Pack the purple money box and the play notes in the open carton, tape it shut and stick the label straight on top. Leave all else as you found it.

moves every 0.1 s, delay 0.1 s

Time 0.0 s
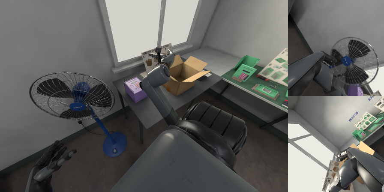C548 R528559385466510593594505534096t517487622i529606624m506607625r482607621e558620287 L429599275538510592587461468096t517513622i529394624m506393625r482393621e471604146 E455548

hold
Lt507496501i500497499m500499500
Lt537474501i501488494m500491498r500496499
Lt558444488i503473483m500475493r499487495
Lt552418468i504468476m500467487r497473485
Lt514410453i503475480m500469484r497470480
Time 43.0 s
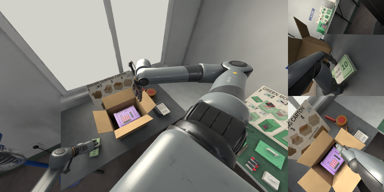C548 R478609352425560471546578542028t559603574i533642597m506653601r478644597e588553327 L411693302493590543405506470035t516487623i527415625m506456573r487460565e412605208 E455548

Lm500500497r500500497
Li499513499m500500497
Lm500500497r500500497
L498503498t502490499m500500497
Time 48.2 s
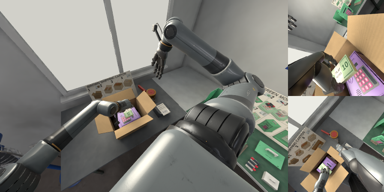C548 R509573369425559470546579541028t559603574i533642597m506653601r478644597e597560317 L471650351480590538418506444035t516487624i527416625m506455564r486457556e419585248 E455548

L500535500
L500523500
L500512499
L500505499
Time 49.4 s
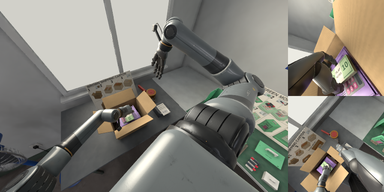C548 R509573369425559470546579541028t559603574i533642597m506653601r478644597e597560317 L471662351480590538418506444037t516489624i527415625m506455564r486457556e424591247 E455548

Lt500503500i500497500
Lt501510500i501492500m500501504r500502504
Li501494500m500500506r500503506
Li500497500m500500506r500502507
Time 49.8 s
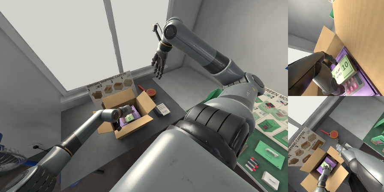C548 R509573369425559470546579541028t559603574i533642597m506653601r478644597e597560317 L471662351480590538418506444048t516497624i528408625m506456567r487459559e424591247 E455548

Lm500500506r500501506
L500493500m500501505r500500505
L500480500m500501504
L500466500
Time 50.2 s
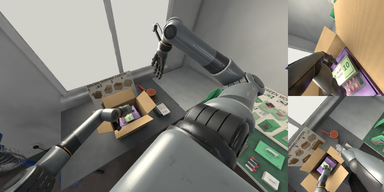C548 R509573369425559470546579541028t559603574i533642597m506653601r478644597e597560317 L471658351480590538418506444050t517499624i528408625m506456573r487460566e422589247 E455548

L499457499m500500501e481478503
L500453499m500500501e482475503
L500452499
L501451500
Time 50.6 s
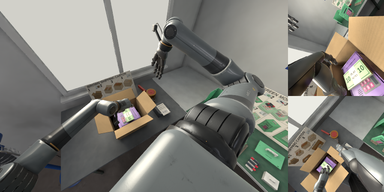C548 R509573369425559470546579541028t559603574i533642597m506653601r478644597e597560317 L471638351480590538418506444050t517499624i528408625m506456575r487460566e414579249 E455548

L500451500
L500463499
L500483499
L500496500
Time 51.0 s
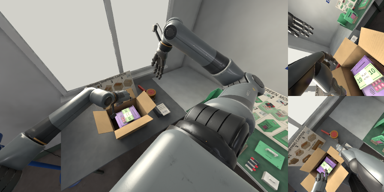C548 R509573369425559470546579541028t559603574i533642597m506653601r478644597e597560317 L471623351480590538418506444050t517499624i528408625m506456575r487460566e411573249 E455548

hold
hold
Rt503499500i500499501m500499502
Rt518482511i499491510m500477517r501491508
Rt521453529i498478519m500431522r505454523
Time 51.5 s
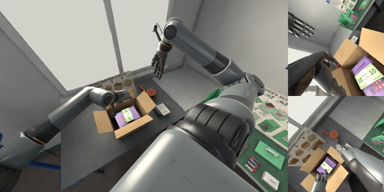C548 R509573369425559470546579541028t560602574i533642598m506653602r478644597e597560317 L471623351480590538418506444050t517499624i528408625m506456575r487460566e411573249 E455548

Rt500424544i496468523m500400491r508411506
Rt458409541m500418461r507410467
Rt443426523i498482509m500457452r504441451
Rt454458507r501481463
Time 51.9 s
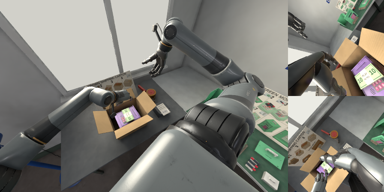C548 R509573369425559470546579541044t555520623i530611621m506549592r487548593e597560317 L471623351480590538418506444050t517499624i528408625m506456575r487460566e411573249 E455548

Rt479478497
Rt489491497r500499494
Rr500500496
Lt503499500i500498500
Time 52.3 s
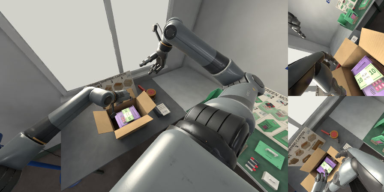C548 R509573369425559470546579541069t520489622i529605623m506544575r487540569e597560317 L471623351480590538418506444050t517499624i528408625m506456575r487460566e411573249 E455548

Lt529482500i501489498m500498514r500501505
Lt553456489i503467487m500475542r500494529
Lt554431471i505457477m500425545r497456552
Lt524420455i504464476m500395512r493411537
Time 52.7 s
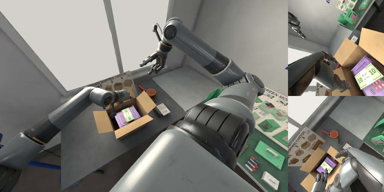C548 R509573369425559470546579541070t517487622i529605624m506544575r487540567e597560317 L471623351480590538418506444041t557475621i530387619m506448604r487460584e411573249 E455548

Lt493436459i502479483m500414486r492405505
Lt481463476i501491491m500457477r494438482
Lt484485492
Lt490494498m500497497r499492492
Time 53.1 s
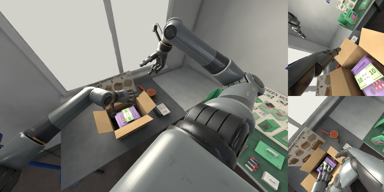C548 R509573369425559470546579541070t517487622i529605624m506544575r487540567e597560317 L471623351480590538418506444031t565401576i533358598m506349604r479363604e411573249 E455548

Lt493496499i500501500r499494494
Lt494497499m500499499
Lt495498499i500501500
Lt500500499i501496495
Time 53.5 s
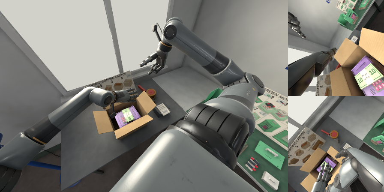C548 R509573369425559470546579541070t517487622i529605624m506544575r487540567e597560317 L471623351480590538418506444025t557397575i533362602m506347602r478356597e411573249 E455548

R500504501504495501500 L495497495500499499500
R499508502509489502500 L490494490499498498500
R499510502511486503500 L487493487499497497500
R499511502511486503500 L486493486499497497500i500501500
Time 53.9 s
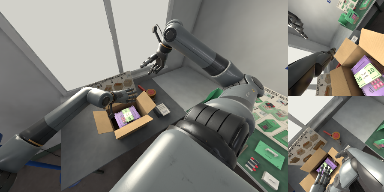C548 R509576369427561467539575553070t517487622i529605624m506544575r487540567e598564315 L468622348481591537419507442027t557397574i533360600m506347601r478356597e407573245 E455548

R499511502512486503500 L486494487498497497500i500497496
R499511503512486503500 L487494487498497498500
R500511503511486503500e504509491 L488495487499498498500
R500511503511486503500 L487496487499498497500e488496486
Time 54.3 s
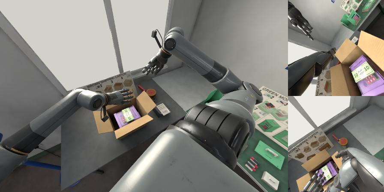C548 R509581370432564463522566572070t517487622i529605624m506544575r487540567e599569311 L463619342483592535422509438027t558397574i533360600m506347601r478356597e402573239 E455548

R499511502512486503500 L486496487498497497500e489496486
R499510502512486503500 L486497487498497498500i500501500
R499510503511486504500 L487498486499497498500
R499511503511486504500 L487498487499497497500
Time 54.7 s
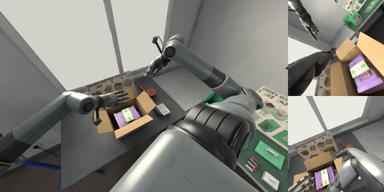C548 R509586372438568460502552585070t517487622i529605624m506544575r487540567e600573308 L457617336485594532425511435026t558397574i533361602m506347601r478356597e397572233 E455548

R500511503512486503500 L487498487498497497500i501495494
R500511502512486503500 L487500487498498498500
R499511502511486503500 L487500487499498498500
R499511502511486503500 L486501487499497497500
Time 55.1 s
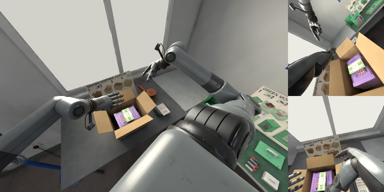C548 R509591373443572460481536591070t517487622i529605624m506544575r487540567e599578305 L451617330488595530428512432027t558397574i533360601m506347601r478356597e394572225 E455548

R499510503512486503500 L486501487498497497500i500501500
R499510502511486503500 L486502487498497498500i500497496
R500511502511486503500 L487503487499497498500
R500511502512486504500 L487503487499497497500
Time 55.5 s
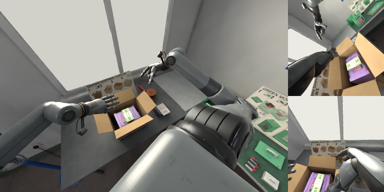C548 R509596374449576461460519589070t517487622i529605624m506544575r487540567e598582303 L445618325490596527431513428026t558397574i533361602m506347601r478356597e392573218 E455548

R499510502512486504500 L487504486498498497500
R499510502511486503500 L486504487499498498500
R500511502511486503500 L486505487499497498500i500501500
R500511503511486503500 L487506487498497497500
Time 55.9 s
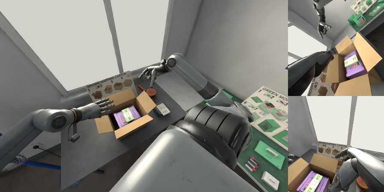C548 R509601375453581464441501580070t517487622i529605624m506544575r487540567e596587302 L439619319493596526435515426027t558397574i533360600m506347601r478356597e390573210 E455548

R500510503512486503500 L487507487498497497500
R500511502512485503500 L487507487499497498500i501495494
R500511502511486503500 L487507486499498498500e498498483
R499510502511486503500 L487508487499498497500
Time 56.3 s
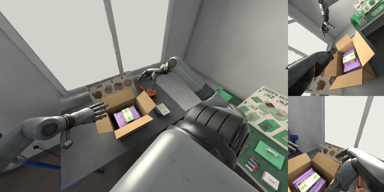C548 R509606376457585469425485564070t517487622i529605624m506544575r487540567e593590303 L434622313496597523439516423026t558397574i533362602m506347601r478356597e389573202 E455548

R500511502512486503500 L486509487499497497500
R500511502512486503500 L486510487498497498500i500501500
R500511502511486503500 L487510487498497498500i500497496
R500511502511485503500 L487510487499497497500
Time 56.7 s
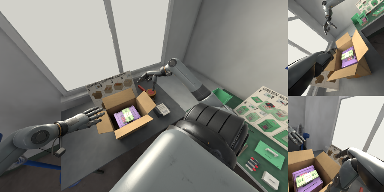C548 R509611377459588475414472543070t517487622i529605624m506544575r487540567e590593304 L428626307498598521443516420026t558397574i533362602m506347601r478356597e389574196 E455548

R500511502511485503500 L487511487499498497500
R500511502512486503500 L486513487499498498500
R500511502512486502500 L486513487499497498500
R500511502511486502500 L487513486498497497500i500501500
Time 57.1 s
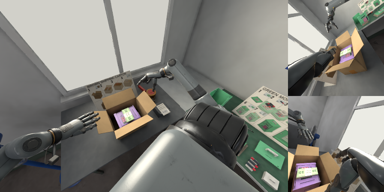C548 R509616378459590482409462517070t517487622i529605624m506544575r487540567e586596307 L422631301502598520446518417027t558397574i533360600m506347601r478356597e391576189 E455548

R500511502511486503500 L487514487498497497500
R500511502511486503500 L486515487499497498500
R501511502512486503500 L487515487499497498500i501495494
R501511502512485503500 L487515486499497497500
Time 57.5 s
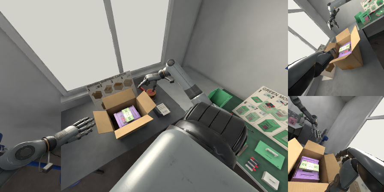C548 R508621379459590489410458491070t517487622i529605624m506544575r487540567e582597310 L416637296505598518451518415025t558397574i533363604m506347601r478356597e393577183 E455548

R500511502511485503500 L486516486499498497500
R500511502511486502500 L487517487499498498500
R500508501507491501500 L491512492499498499500
R500502501503497501500 Li500501500
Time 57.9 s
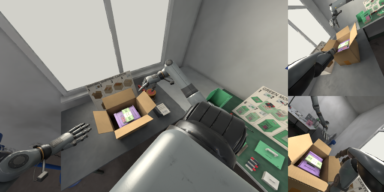C548 R508626380457590495416458465070t517487622i529605624m506544575r487540567e579598313 L411644290508598517455518413027t558397574i533360600m506347601r478356597e395580179 E455548

R501500500 Li500497496
hold
hold
hold
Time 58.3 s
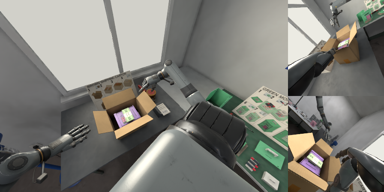C548 R508626381456590496417458463070t517487622i529605624m506544575r487540567e578598313 L410645290508598516455518413027t558397574i533360600m506347601r478356597e395580179 E455548

hold
Li500501500
hold
hold
Li501495494
